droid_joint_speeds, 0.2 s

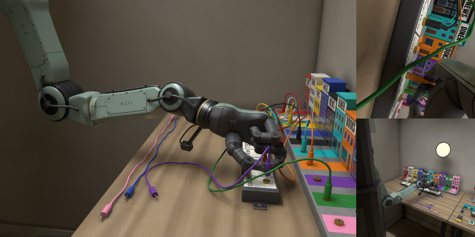R joints 52 12 89 -25 -30 -49, 445 -595 62, -20 -91 -37, 97 -23 5, 0, tips 23 42 129, 25 66 132, 8 54 76, -14 52 68. Torso joints 541. Base. Camera 12 -1022 330, 46 84 -28, 88 -48 -1

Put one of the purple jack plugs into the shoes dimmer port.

[0.00, 0.01, -0.02, -0.01, 0.01, 0.01, 1.00, 0.000, 0.000, 0.000, 0.004, -0.005, -0.005, 0.000, 0.000, 0.000, 0.000, 0.000, 0.000, 0.000, 0.000, 0.000, 0.00]
